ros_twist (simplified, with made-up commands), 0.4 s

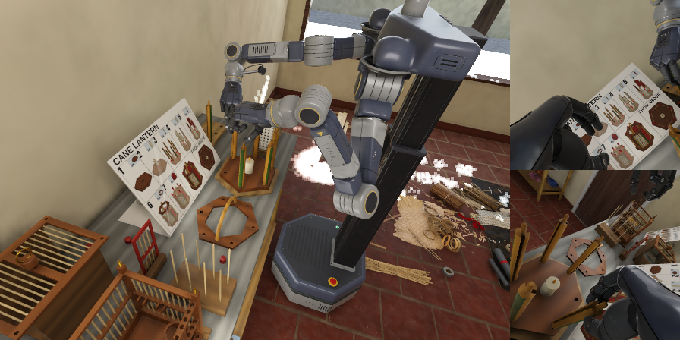R 517 119 212, 0 1 -100, -27 96 1, 14, tips 14 33 124, 24 63 125, 6 60 125, -10 43 55, -22 42 50. L 411 378 336, 36 -9 -93, -91 19 -37, 32, tips 15 -23 124, 24 -70 125, 6 -70 126, -10 -40 66, -22 -39 60. Base. Camera 226 963 735, 17 -74 -65, -95 -29 9

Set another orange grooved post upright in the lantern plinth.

right_twist: {linear: {x: 0.000, y: 0.002, z: -0.025}, angular: {x: 0.00, y: 0.00, z: 0.00}}
right_gripper: {position: 0.000}
right_thumb: {thumb_x: 0.000, thumb_y: 0.000, thumb_z: 0.000}
right_index: {index_x: 0.000, index_y: 0.000, index_z: 0.000}
right_middle: {middle_x: 0.000, middle_y: 0.000, middle_z: 0.000}
right_ring: {ring_x: 0.000, ring_y: 0.000, ring_z: 0.000}
right_little: {little_x: 0.000, little_y: 0.000, little_z: 0.000}
left_twist: {linear: {x: 0.000, y: 0.000, z: 0.000}, angular: {x: 0.00, y: 0.00, z: 0.00}}
left_gripper: {position: 0.032}
left_thumb: {thumb_x: 0.000, thumb_y: 0.000, thumb_z: 0.000}
left_index: {index_x: 0.000, index_y: 0.000, index_z: 0.000}
left_middle: {middle_x: 0.000, middle_y: 0.000, middle_z: 0.000}
left_ring: {ring_x: 0.000, ring_y: 0.000, ring_z: 0.000}
left_little: {little_x: 0.000, little_y: 0.000, little_z: 0.000}
cmd_vel: {linear: {x: 0.000, y: 0.000}, angular: {z: 0.000}}
